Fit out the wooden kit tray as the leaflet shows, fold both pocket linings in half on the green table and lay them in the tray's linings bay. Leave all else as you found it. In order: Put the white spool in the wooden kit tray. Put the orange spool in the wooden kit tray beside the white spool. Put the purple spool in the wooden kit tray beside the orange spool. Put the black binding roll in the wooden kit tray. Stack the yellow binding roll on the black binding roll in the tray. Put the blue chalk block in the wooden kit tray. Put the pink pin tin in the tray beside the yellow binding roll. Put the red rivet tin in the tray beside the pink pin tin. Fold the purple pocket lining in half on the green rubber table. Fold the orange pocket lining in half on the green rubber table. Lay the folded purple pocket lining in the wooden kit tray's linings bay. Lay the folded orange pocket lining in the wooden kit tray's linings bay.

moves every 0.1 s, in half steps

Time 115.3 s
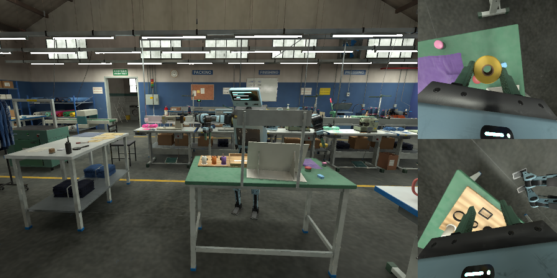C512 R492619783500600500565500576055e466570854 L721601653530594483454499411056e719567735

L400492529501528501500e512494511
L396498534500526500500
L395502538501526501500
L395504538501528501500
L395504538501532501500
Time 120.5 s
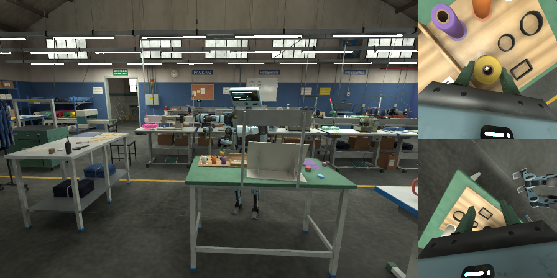C512 R492619783500600500565500576055e466570854 L529642732473594479438500579056e618582728

L500536500e497514503
L500530500e497510503
L500520500
L499510501
hold
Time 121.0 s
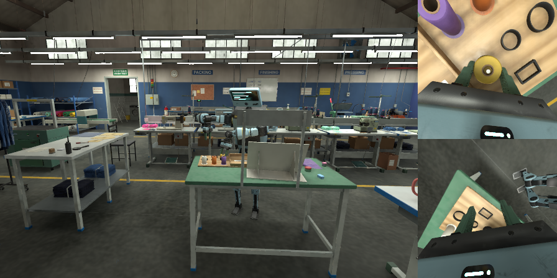C512 R492619782500600500565500576055e466570854 L529649732473594479438500579056e618585729

L500500500
hold
L500500500500502500513
hold
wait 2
L500498500
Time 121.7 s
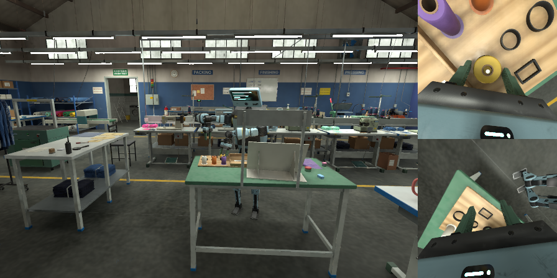C512 R492619783500600500565500576055e466570854 L529649732473594479439500579069e618585729

L500488500
L500472500
L500444500
L501420499
L501404499
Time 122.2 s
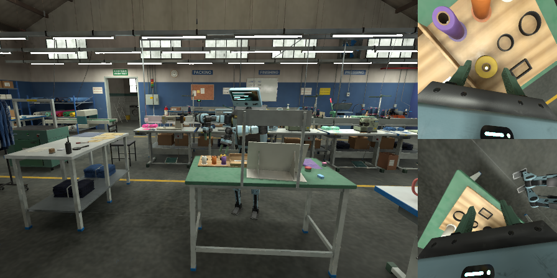C512 R492619782500600500565500576055e466570854 L529640732473594479439500579069e618579728

L500396500500498500500e503440497
L500390500e499438501
L500390500e502440504
L501392499e499442507
L507394496500500500486e503446506
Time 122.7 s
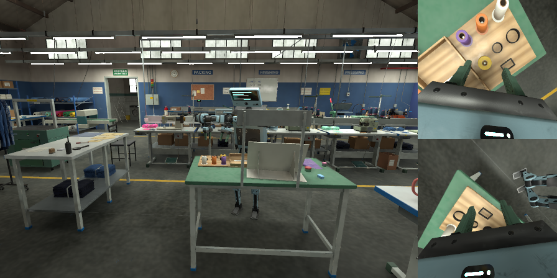C512 R492619783500600500565500576055e466570854 L529611732473594479438500579069e619563728

L521400487e514448500
L539412476500496500500e531456491
L561434465497490500500e552462480
L578458453496484502500
L591478446496482502500
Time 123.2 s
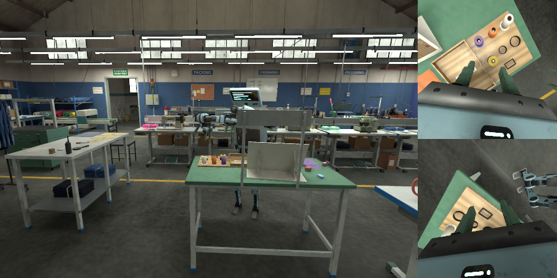C512 R492619783500600500565500576055e466570854 L542588725474593476433501574055e630553724

L595490444496484502500
L595500444497484500500
L595500444497484500500e590504478
L598500444496484502500e593504484
L596500445496484502500e590506489
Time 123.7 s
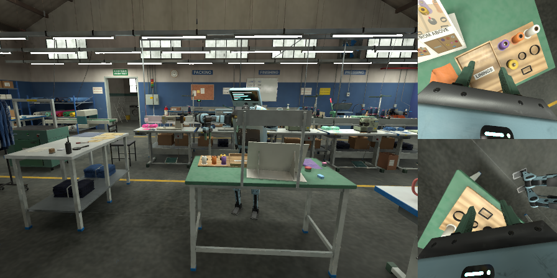C512 R492619783500600500565500576055e466570854 L568587710476592468423502563055e655554717

L595500444497484500500e588506495
L596500443497484500500e586510499
L598500444496484502500e589510505
L596498445496484502500
L596498445496484502500
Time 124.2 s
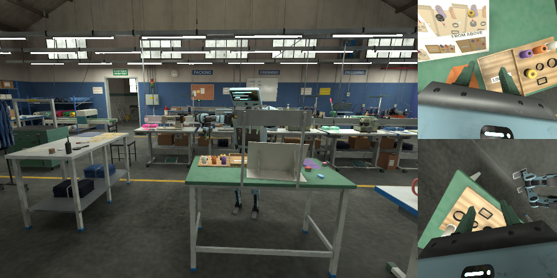C512 R492619782500600500565500576055e466570854 L594587695480590462414503551055e679556717

L595500444497484500500
L596500443497484500500
L596500445494484500500e573508525
L596500445494484500500
L598498444496484502500
